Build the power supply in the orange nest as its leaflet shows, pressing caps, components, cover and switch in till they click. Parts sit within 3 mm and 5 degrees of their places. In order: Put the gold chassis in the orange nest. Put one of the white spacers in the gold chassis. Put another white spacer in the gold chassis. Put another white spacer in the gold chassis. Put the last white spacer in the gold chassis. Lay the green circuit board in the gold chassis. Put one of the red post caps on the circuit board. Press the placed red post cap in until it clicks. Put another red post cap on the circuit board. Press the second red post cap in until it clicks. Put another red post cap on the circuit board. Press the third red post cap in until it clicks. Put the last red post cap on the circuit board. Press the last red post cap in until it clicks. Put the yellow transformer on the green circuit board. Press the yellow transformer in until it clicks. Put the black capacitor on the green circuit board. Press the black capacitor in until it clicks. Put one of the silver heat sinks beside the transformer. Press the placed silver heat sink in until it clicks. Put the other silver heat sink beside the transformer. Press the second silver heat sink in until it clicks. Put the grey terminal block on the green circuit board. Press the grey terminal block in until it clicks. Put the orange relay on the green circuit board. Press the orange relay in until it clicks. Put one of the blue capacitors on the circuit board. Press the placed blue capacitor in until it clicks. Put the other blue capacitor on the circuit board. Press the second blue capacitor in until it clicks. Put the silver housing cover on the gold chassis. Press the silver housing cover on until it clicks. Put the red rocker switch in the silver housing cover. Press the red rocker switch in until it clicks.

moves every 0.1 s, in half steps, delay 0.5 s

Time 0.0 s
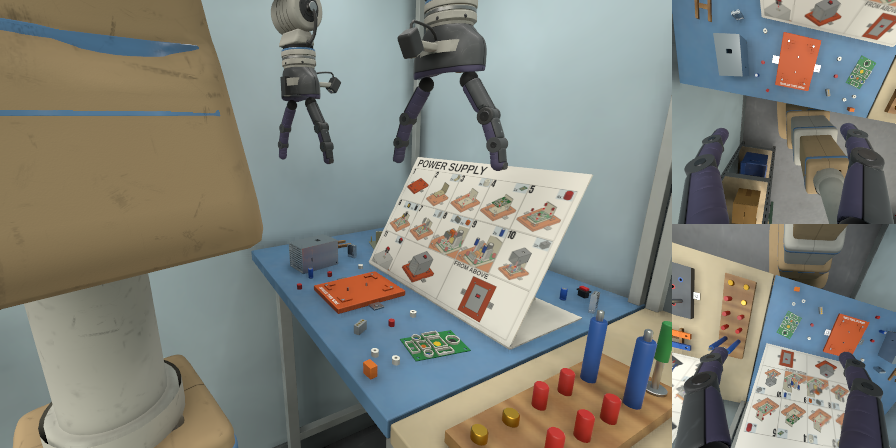C515 R536509364500600500436500577126t500426646i500574647e540423311 L486511416500600500564500423126t500575646i500426647e437423432

R499498497 L499498497
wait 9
B500501496
B501503487
B503505474
B505508461
B506510449
B507512439
B508514431
B509515426
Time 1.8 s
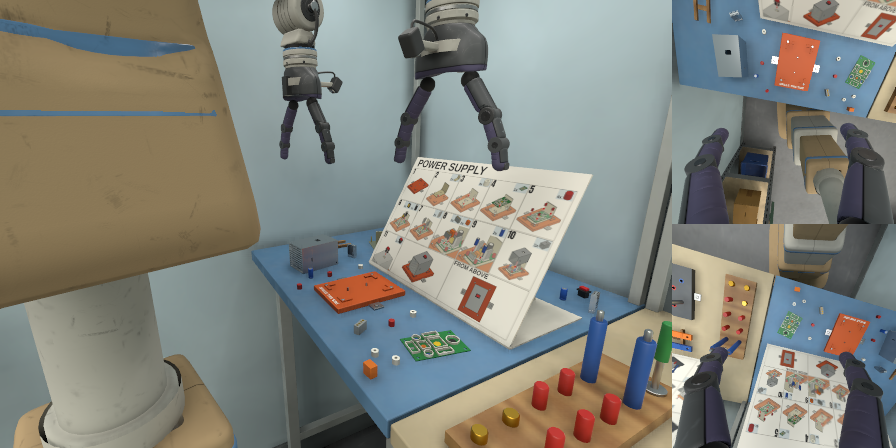C515 R537509362500600500438500579126t500426646i500574647e539423308 L488511415500600500562500421126t500575646i500426647e441423433

B510516422
B509515423
B509515424
B509514428
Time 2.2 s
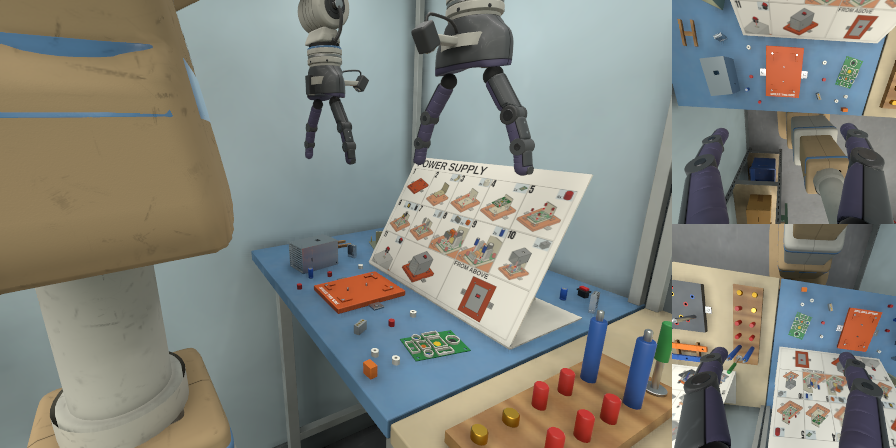C515 R541509354500600500449500586126t500426646i500574647e536423301 L499512413500600500551500414126t500575646i500426647e453423437

B508514434
B506512444
B505509455
B504506466
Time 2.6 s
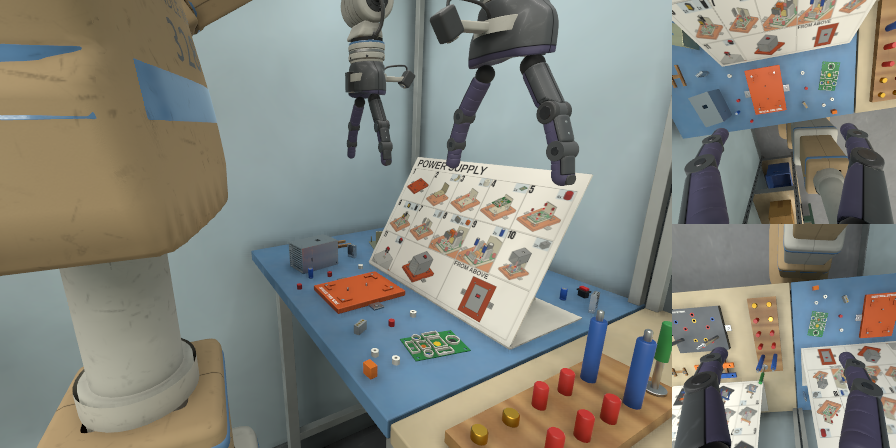C515 R544509339500600500469500595126t500426646i500574647e528423288 L517512406500600500530500405126t500575646i500426647e477423439

B502504480
hold
hold
hold
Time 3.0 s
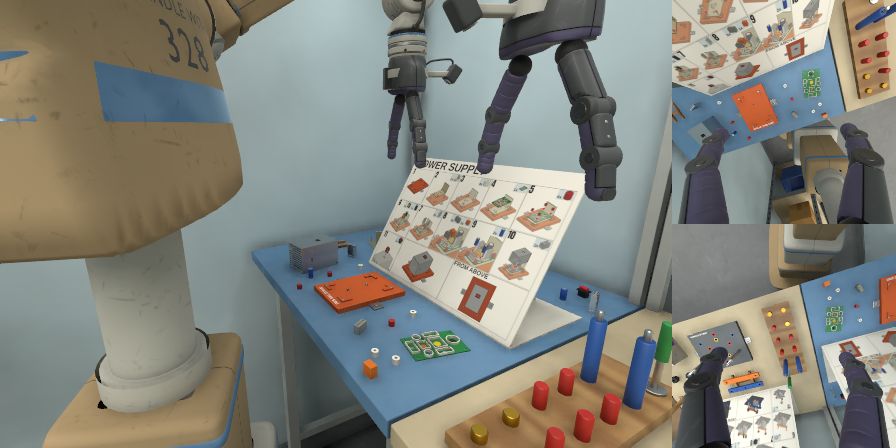C515 R544509324500600500490500600126t500426646i500574647e517423277 L532512395500600500510500400126t500575646i500426647e502423436

hold
hold
L483490510500490500500t500492500i500508500
L468482525499476502500t500488500i500512500
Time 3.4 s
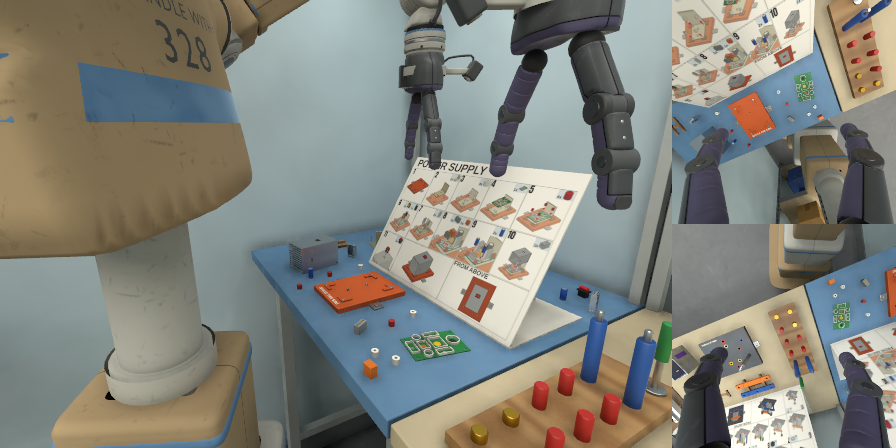C515 R544509320500600500495500600126t500426646i500574647e515423276 L535511392500600500505500400126t500575646i500426647e505423435

L456476558499454502500t500489500i500512500
L453474586498432504500t500491500i500511500e449486576
L465480605498420506500t500493500i500511500e442492582
L482490605498418506500i500511500e449510574
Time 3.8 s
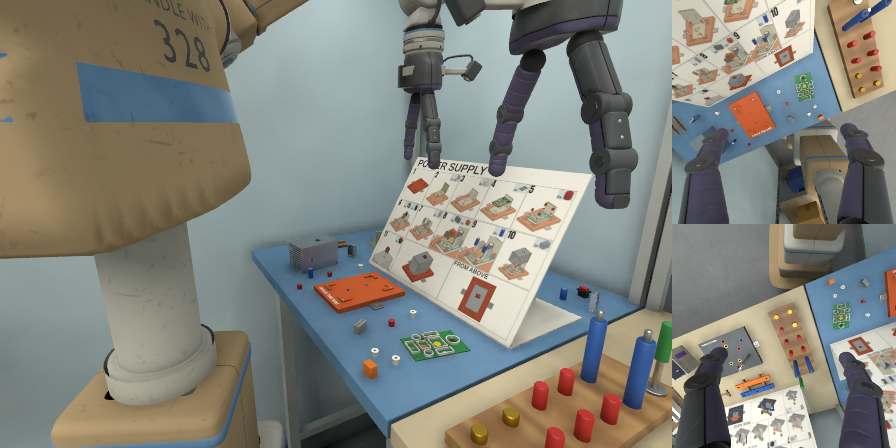C515 R544509321500600500495500600126t500426646i500574647e515423276 L535511392500600500506500400126t500574646i500426647e505423436

L494498602498416506500t500495500i500511500e457524566
L503502597498414506500t500494500i500511498e463528558
L506506594496412505500t500493500i500511494e465530553
L509510588497412503500t500492500i500512489
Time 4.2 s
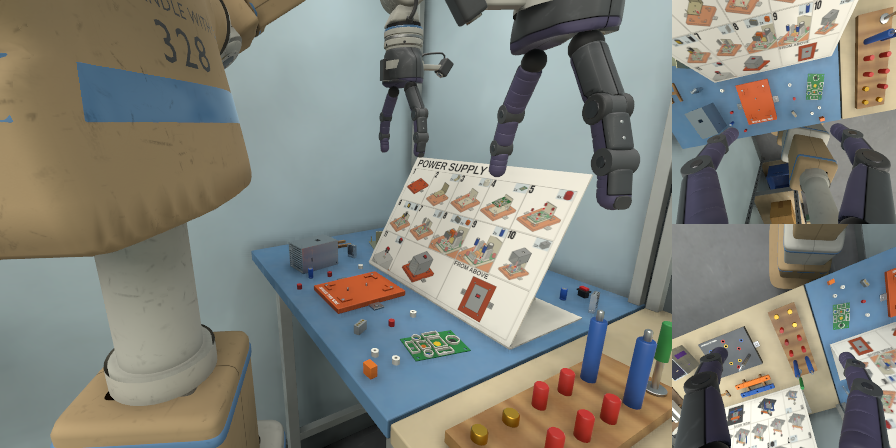C515 R544509321500600500495500600126t500426646i500574647e515423276 L526507406499600498543499410103t500561646i500441647e495421452

L512512585497414501500t500492499i500513486
L513516582497414501500t500492496i500511489
L514518580496414498500t500492493i500510494
L512520579497414497500t500492490i500509498
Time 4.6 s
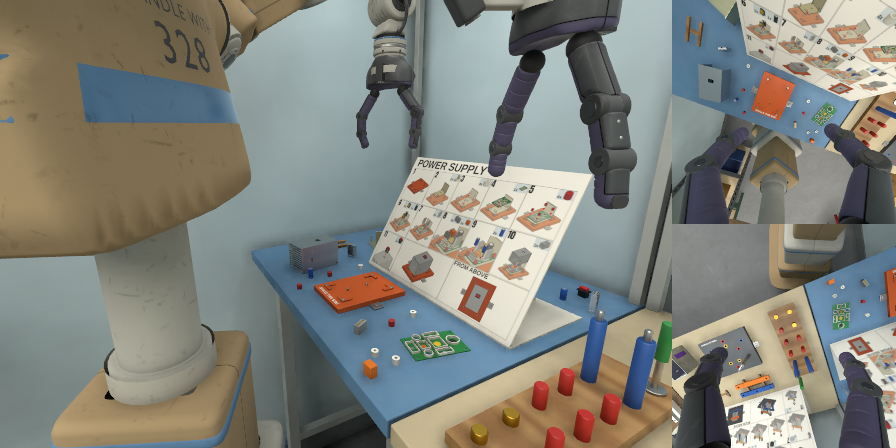C515 R544509321500600500495500600126t500426646i500574647e515423276 L526507425497600494583499445086t500555646i500452647e487425463

L512522579497412497500t500488487i500512499
L513524577497412497500t500489490i500506499e480524517
L513528573498414495500t500492494i500505500
L511530572498414495500t500494498i500503500
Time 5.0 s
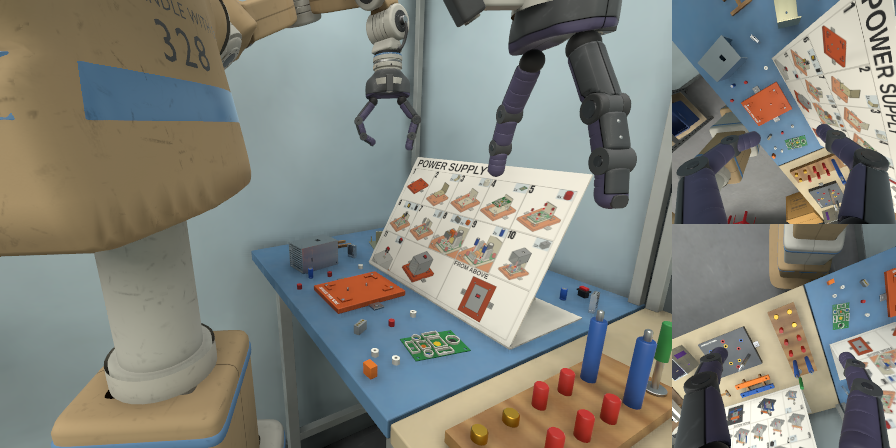C515 R544509321500600500495500600126t500426646i500574647e515423276 L530511446501599488599501514057t500543644i500470632e479434474

L508534573500414496500t500495500i500503500
L507540577500412494500t500495500
L504544573501414492500t500493500
L500550572501414492500t500495500
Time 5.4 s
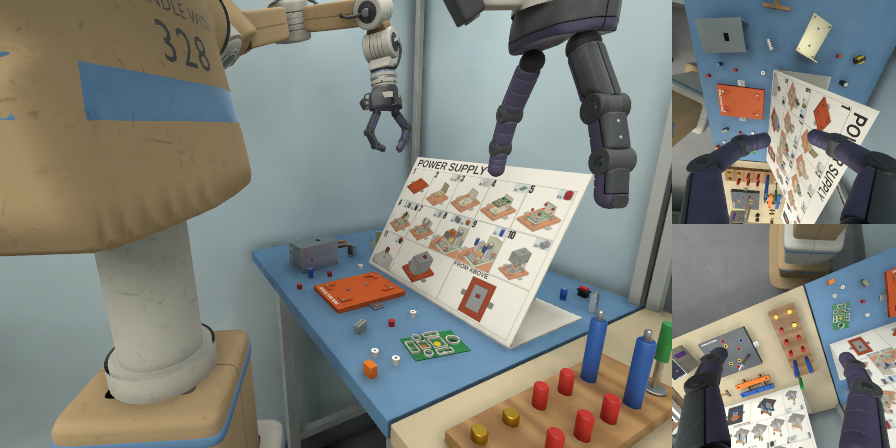C515 R544509321500600500495500600126t500426646i500574647e515423276 L533516461509599488576501565035t500531632i500480631e474440479

L496560572502414494500t500496500
L488568569502414494500t500501500i500501500
L480580563505414493500t500496498i500509496
L470588555505422493500t500498500i500500501
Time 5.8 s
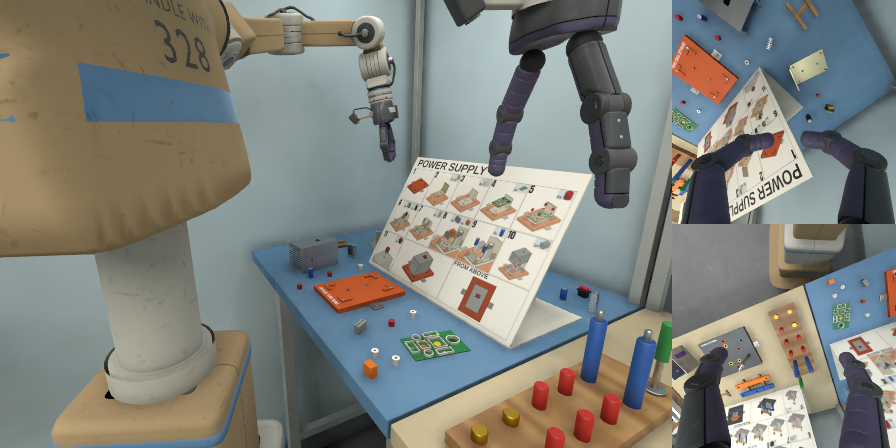C515 R544509321500600500495500600126t500426646i500574647e515423276 L536525480519598497514501599025t500524630i500483631e470448482

L462598543504438495500t500494497i500508496
Re501502507 L462600529503458497500t500500501i500496502e507552499
L470596515503478499500
L479584504
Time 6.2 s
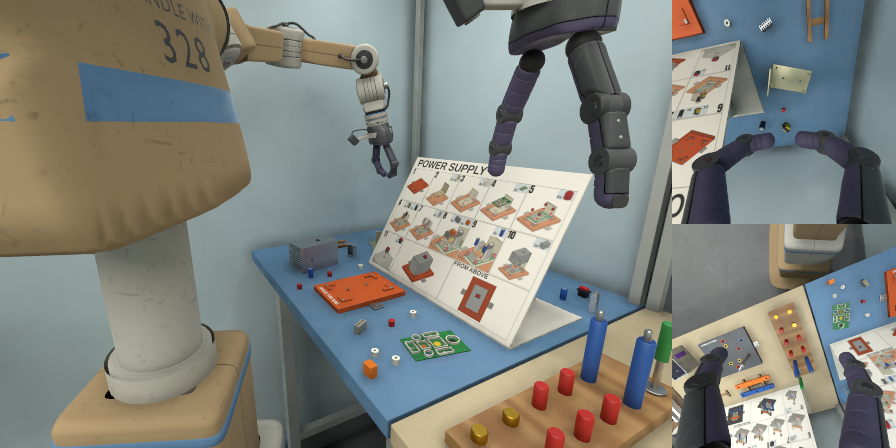C515 R544509321500600500495500600126t500426646i500574647e515423276 L535539496520597510453500588020t500520630i500483630e470455483

L488558497i500497501
L493534495
L498512495
hold
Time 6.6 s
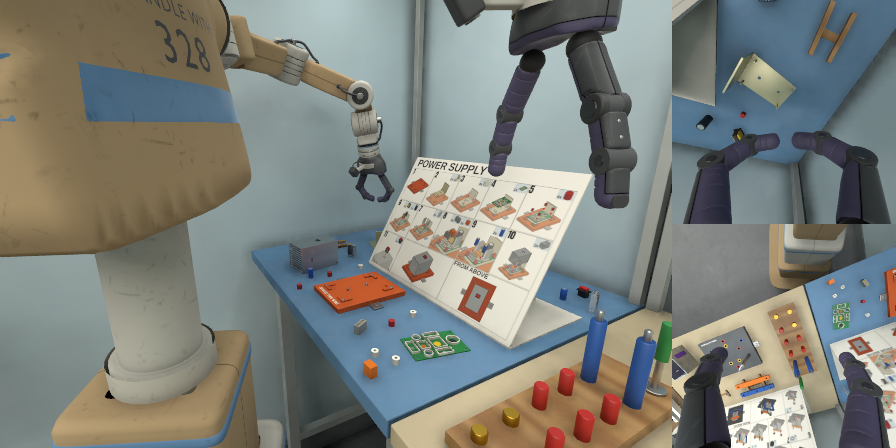C515 R544509321500600500495500600126t500426646i500574647e515423275 L528560505515597520422500562012t500516629i500487629e472464483

L499498497
hold
hold
hold
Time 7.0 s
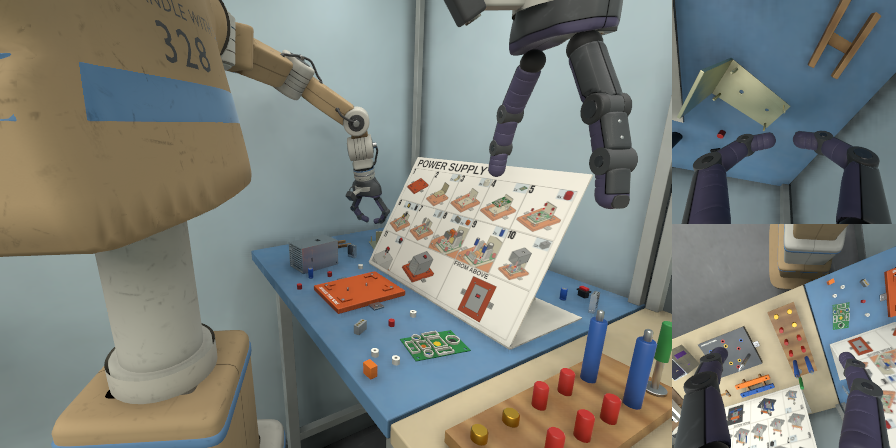C515 R544509321500600500495500600126t500426646i500574647e515423275 L526572506515597520421499562018t500518630i500483631e474469482

hold
L497492497
L496490494
hold
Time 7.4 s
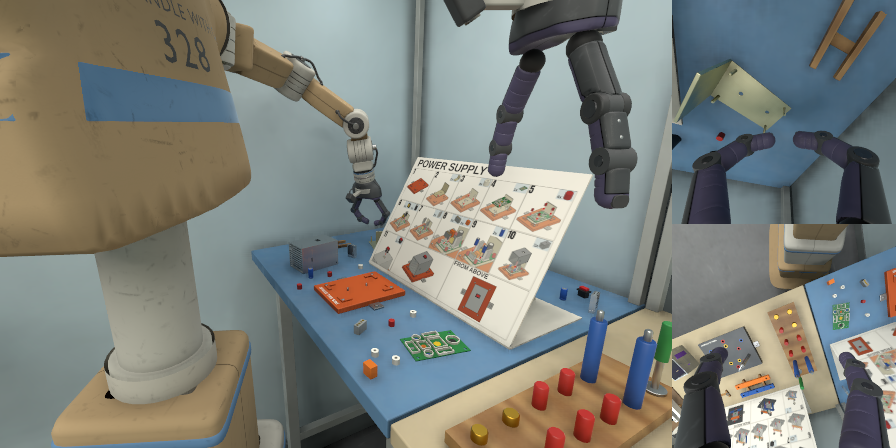C515 R544509321500600500495500600126t500426646i500574647e515423276 L527572506516597520421500562018t500518630i500483631e474469482

hold
hold
hold
hold
hold
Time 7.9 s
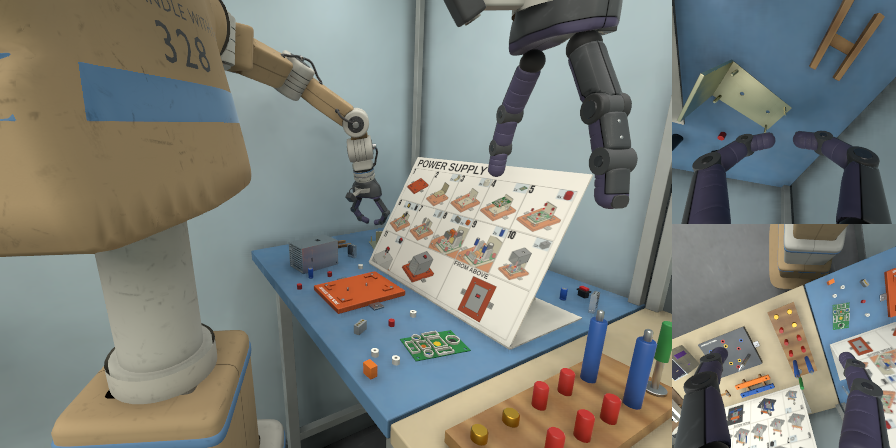C515 R544509321500600500495500600126t500426646i500574647e515423276 L526572505516597520421500562018t500518630i500483631e473468482

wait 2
L497504501
L498512504501500498500
L497524501
L498530499
L497532497
L497530497
L496524498
L496518498t500494500i500505500
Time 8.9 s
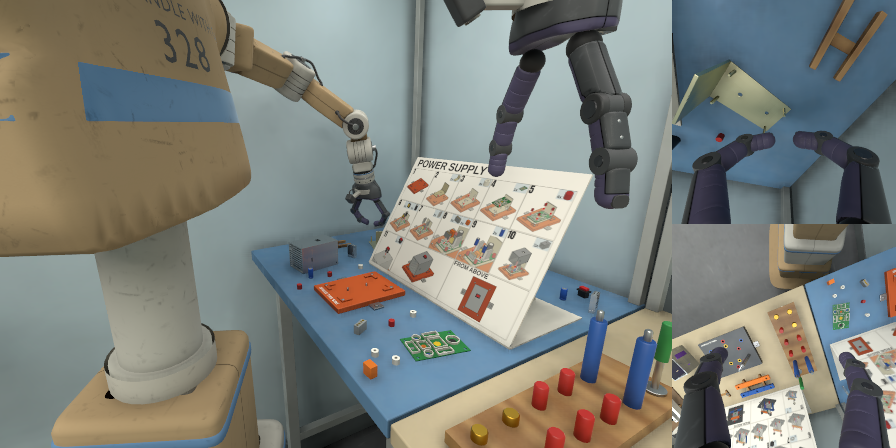C515 R544509321500600500495500600126t500426646i500574647e515423276 L527574506516597521421500562018t500518630i500483631e474470481

L499512497
L499506497i500505500
L497502497t500497500i500505500
Lt500497500i500505500
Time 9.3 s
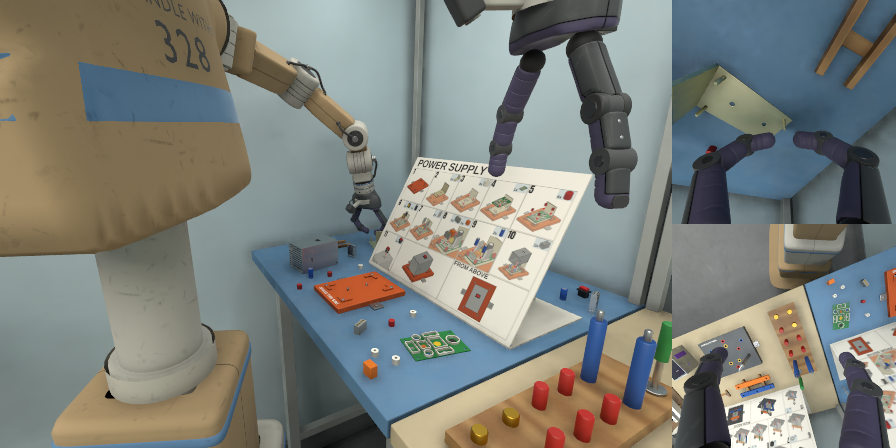C515 R544509321500600500495500600126t500426646i500574647e515423276 L526581506516597521421500562018t500518630i500483631e477475479

Lt500497500i500505500
Lt500496500i500505500
Lt500501499i500501499
L499496497t500499498i500504497
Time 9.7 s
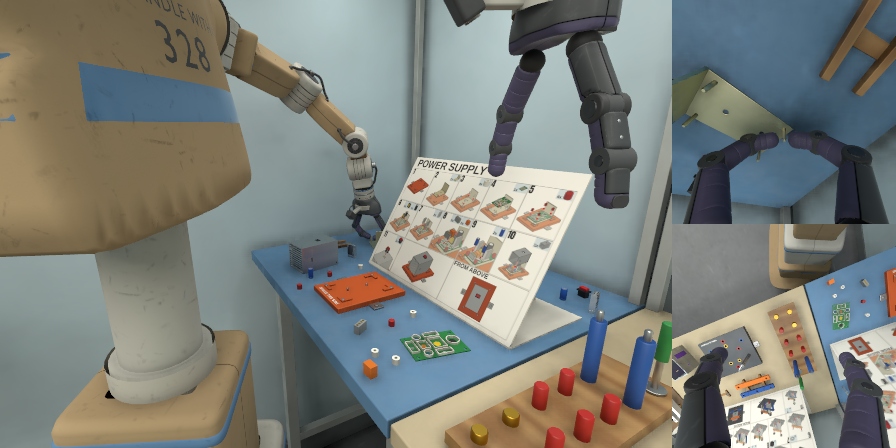C515 R544509321500600500495500600126t500426646i500574647e515423276 L527585506516597520421500562007t500512630i500488631e478476478

Lt500497497i500507495
Lt500495497i500507495
hold
Li500507497
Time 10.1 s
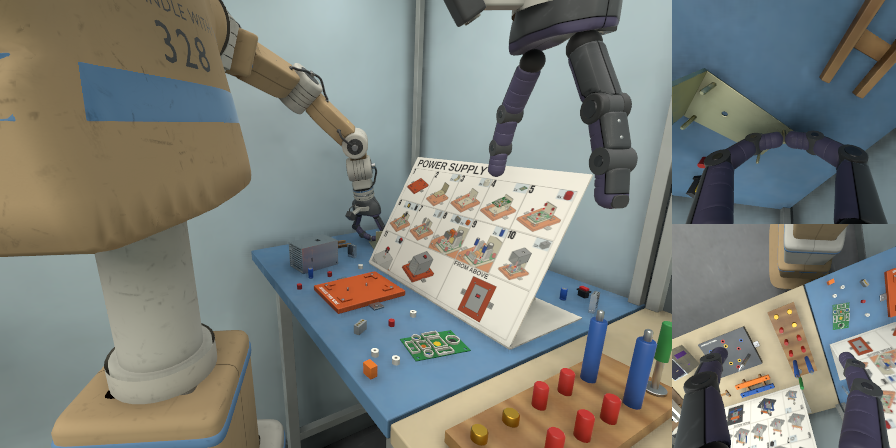C515 R544509321500600500495500600126t500426646i500574647e515423276 L526585506516596521421500562001t500509631i500492632e478476478

hold
hold
L494496504t500496498i500505497
L488496512t500498499i500503498
L485496520i500502499
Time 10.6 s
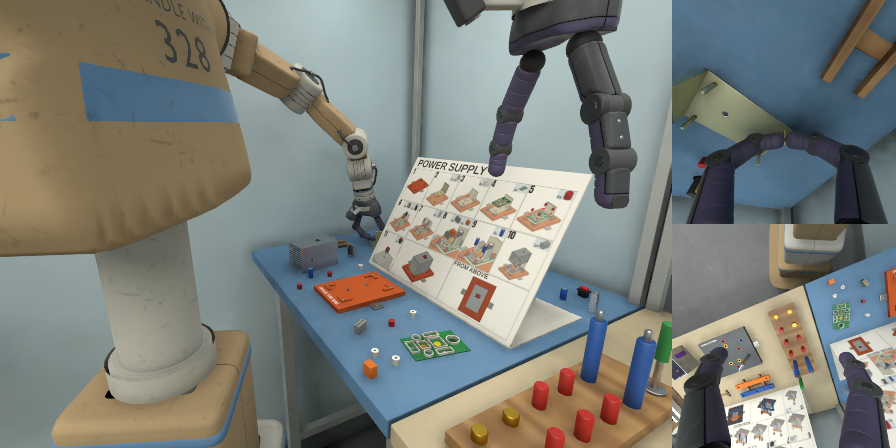C515 R544509321500600500495500600126t500426646i500574647e515423276 L527585506516596521421500562000t500509629i500493630e478477478

L484496523
L483496525
L484494523
L486494518
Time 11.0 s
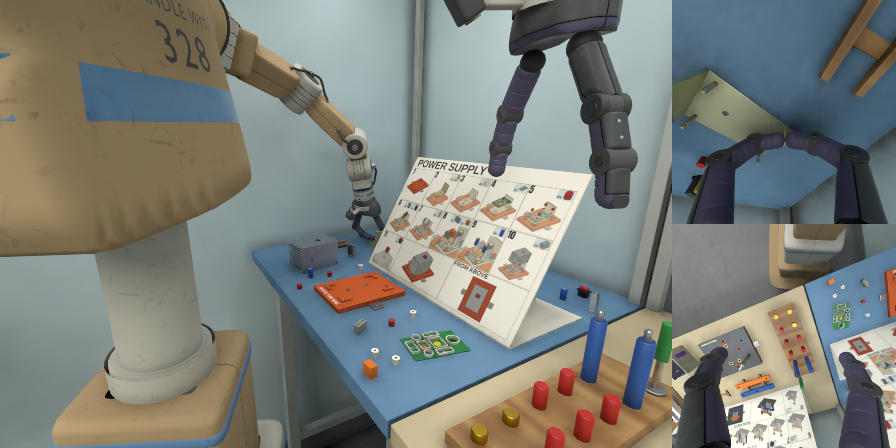C515 R544509321500600500495500600126t500426646i500574647e515423276 L526585508516596521421500562000t500509629i500493630e478477479

L489496511
hold
Lt500499500
Li500501500
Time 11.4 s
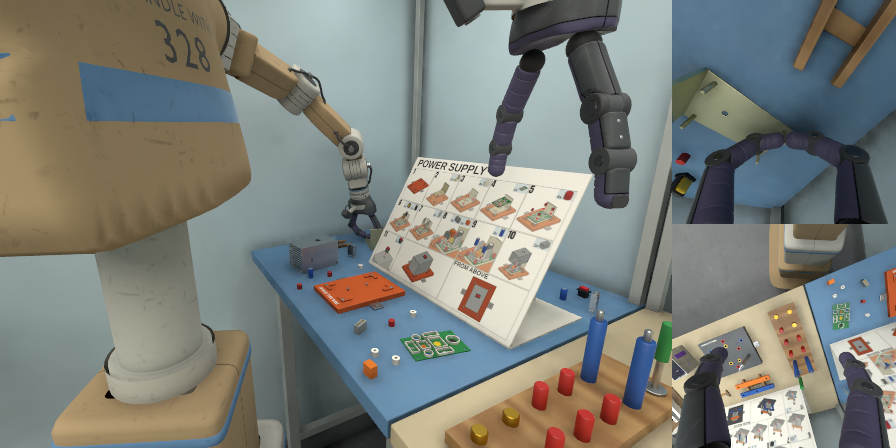C515 R544509321500600500495500600126t500426646i500574647e515423276 L523585513516597521421500562000t500509629i500493630e476477479

Lt500501500i500499500
Lt500503500i500497500
Lt500505500i500495500
Lt500506500i500493500
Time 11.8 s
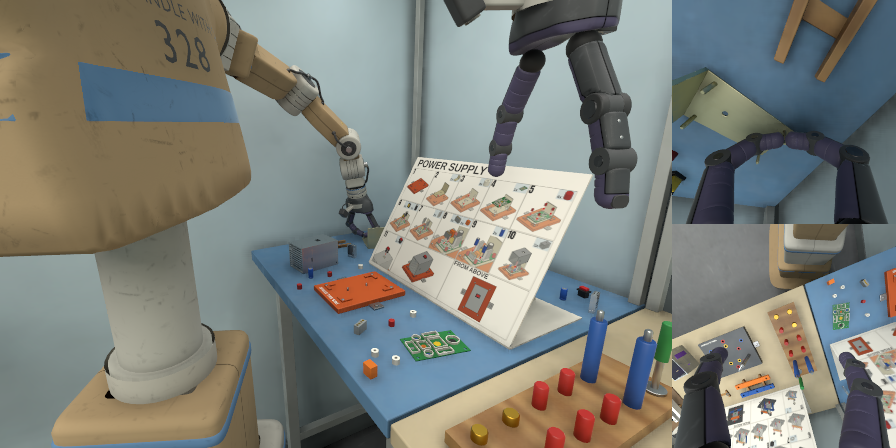C515 R544509321500600500495500600126t500426646i500574647e515423275 L522585515516597521421500562000t500509629i500493630e476477479

Lt500503500
Li500497500
L497494497t500504500i500495500
L495486496
L494476493
L493466491
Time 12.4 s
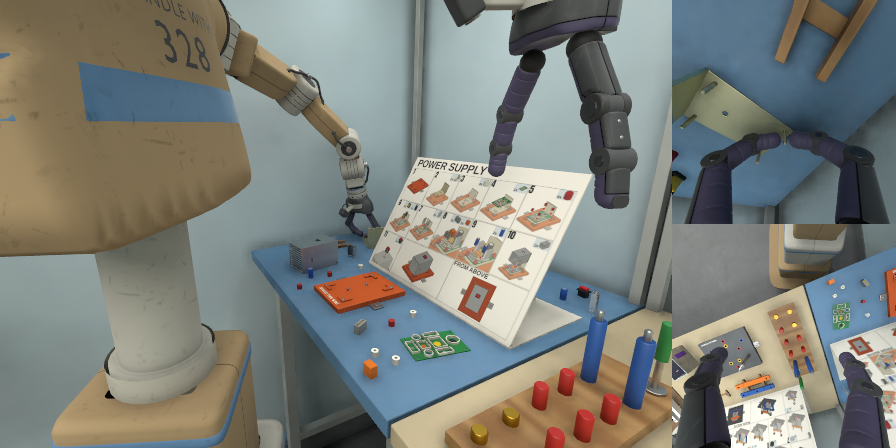C515 R544509321500600500495500600126t500426646i500574647e515423276 L522585515516596521421500562012t500515630i500487631e476477479

L491460490
L492472492
hold
L499494497
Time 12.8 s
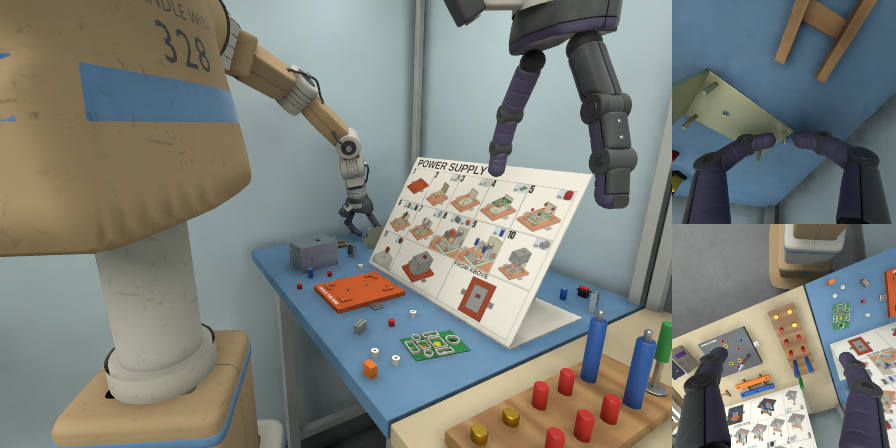C515 R544509321500600500495500600126t500426646i500574647e515423276 L522583515516596521421500562020t500519630i500482631e474476480

hold
hold
hold
hold
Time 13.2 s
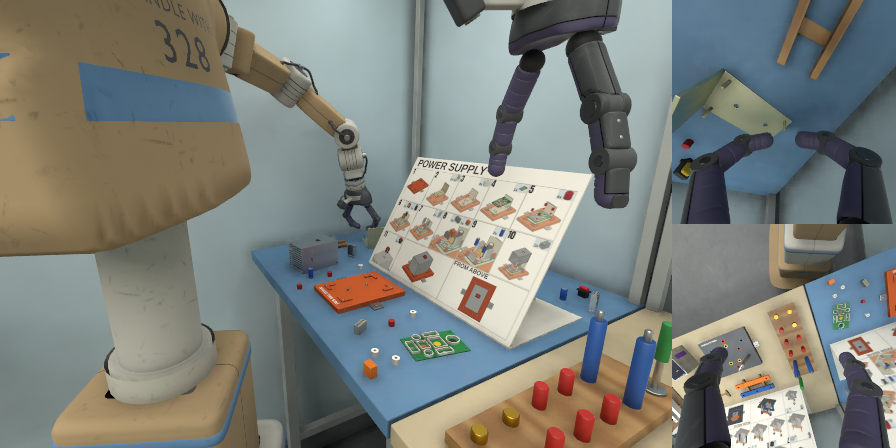C515 R544509321500600500495500600126t500426646i500574647e515423276 L520578514516596521421500562022t500520630i500481631e471472482

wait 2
L508480492497512503500
L518460484493526506500
L532446466488550512500
L540440447486570518500
L537444433488578523500
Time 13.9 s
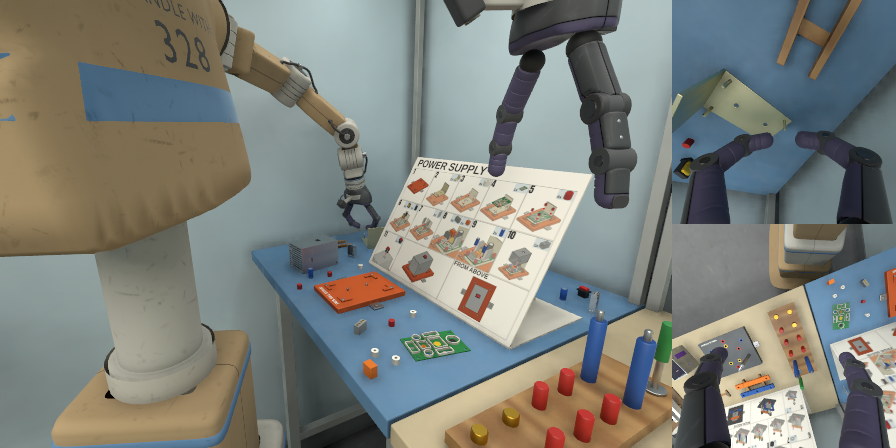C515 R544509321500600500495500600126t500426646i500574647e515423276 L521578514516596521421500562022t500520630i500481631e471472482

L527454425490576524500
L511470433494558519500
L498486449497536512500
L491504470498518506500
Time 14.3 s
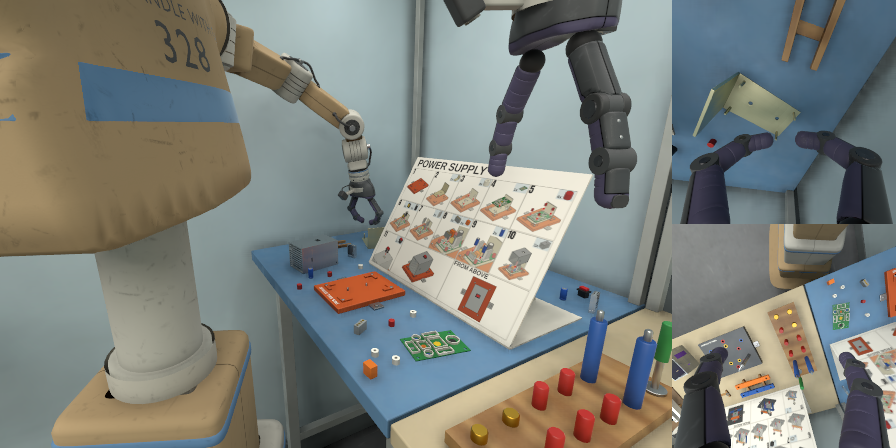C515 R544509321500600500495500600126t500426646i500574647e515423276 L525572510515598513435500576022t500520630i500481631e473469482

L492516488
L497512497
hold
L497496497
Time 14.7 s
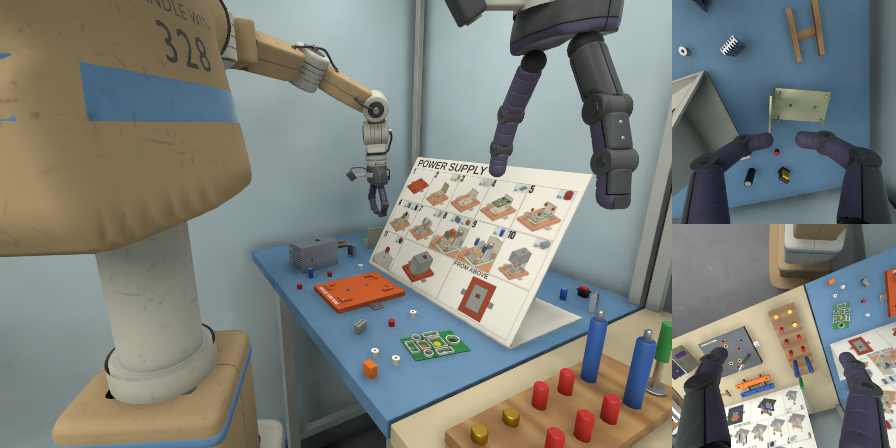C515 R544509321500600500495500600126t500426646i500574647e515423276 L530563495502600501485500599022t500520630i500481631e484464477

hold
hold
hold
hold
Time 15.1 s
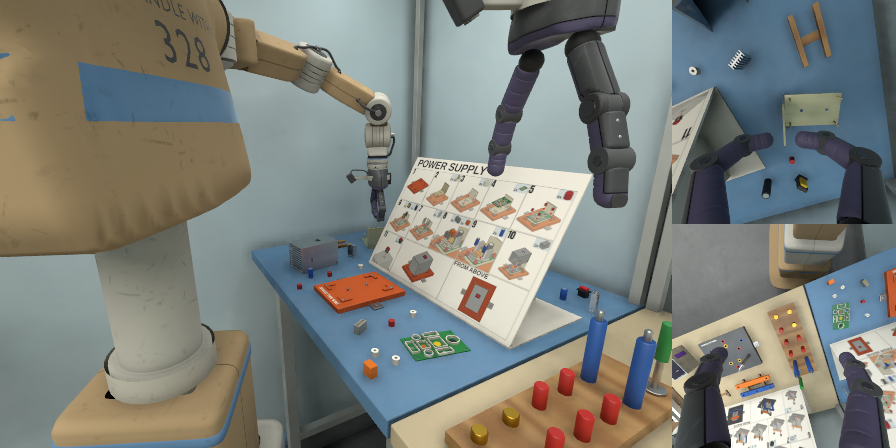C515 R544509321500600500495500600126t500426646i500574647e515423276 L530565492501600500489501599022t500520630i500481631e485465476

hold
hold
L497504497502500501500
L497514497
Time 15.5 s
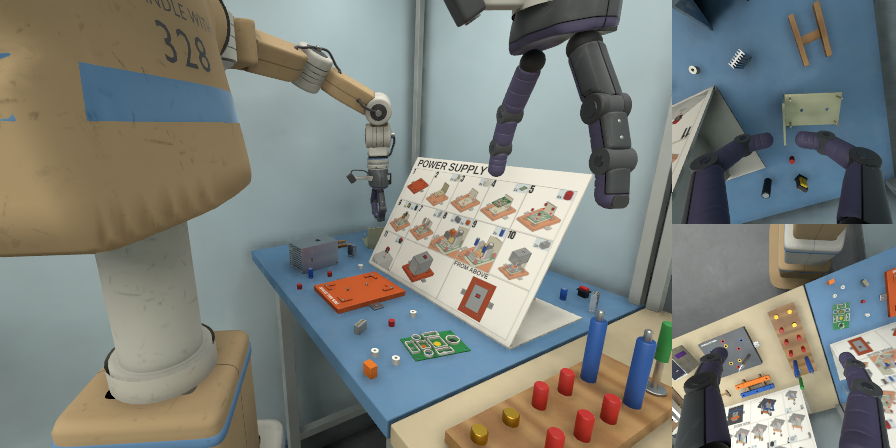C515 R544509321500600500495500600126t500426646i500574647e515423276 L530565492501600500489501599022t500520630i500481631e485465476

L497524497
L497530497500500500500
L497528497
L496524498t500494500i500505500
L497516497
L499510497i500505500
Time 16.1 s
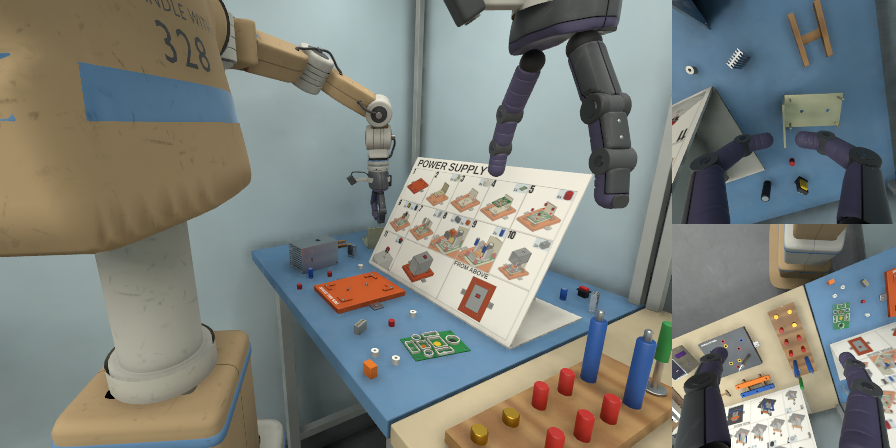C515 R544509321500600500495500600126t500426646i500574647e515423276 L530568492500600500489500599022t500520630i500481631e486467475

Lt500497500i500505500
Lt500498500i500505500
Lt500497500i500505500
L497496497t500497500i500505500
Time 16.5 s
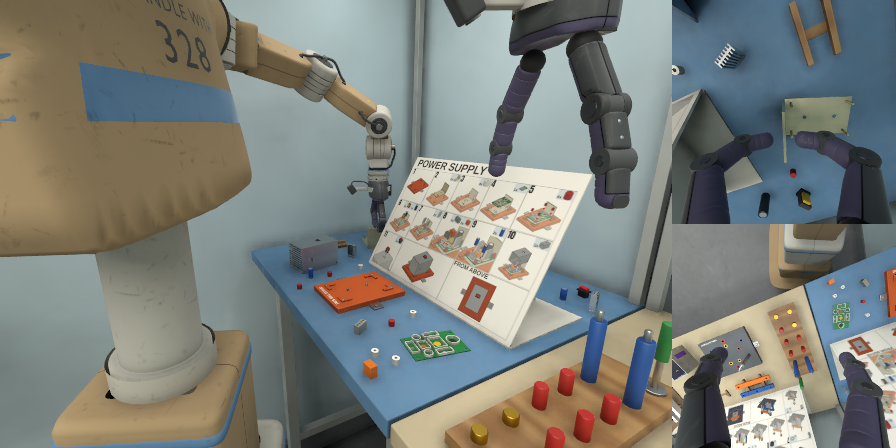C515 R544509321500600500495500600126t500426646i500574647e515423276 L530574492500600500489500599021t500519630i500482631e488471474

Lt500496500i500505500
Lt500496500i500505500
Lt500496500
Lt500494495i500512492
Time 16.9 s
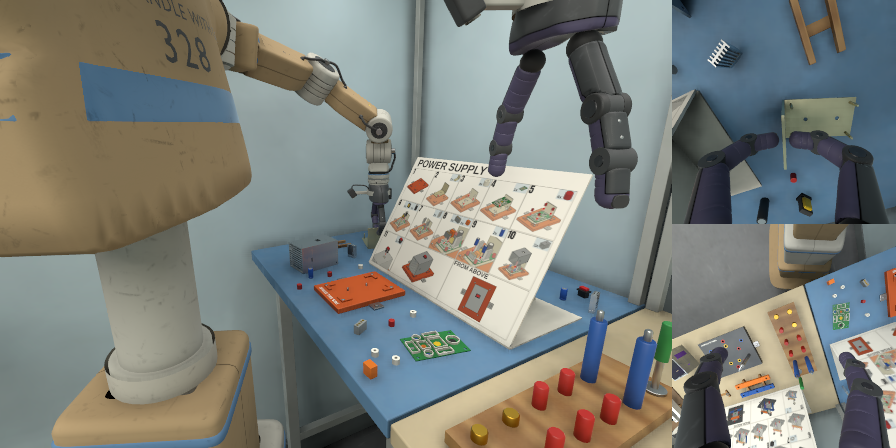C515 R544509321500600500495500600126t500426646i500574647e515423276 L530576492500600500489500599009t500513630i500488631e488472473

Lt500487489i500522482
L496498498t500482483i500529471
Lt500482485i500528474
Lt500481485i500530473
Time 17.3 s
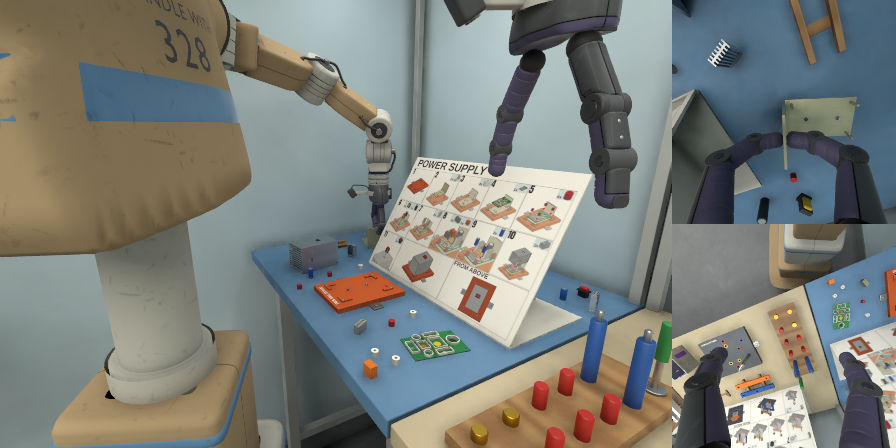C515 R544509321500600500495500600126t500426646i500574647e515423276 L530576492500600500489500599000t500509631i500493632e488472473

hold
hold
L497488497
L495480496
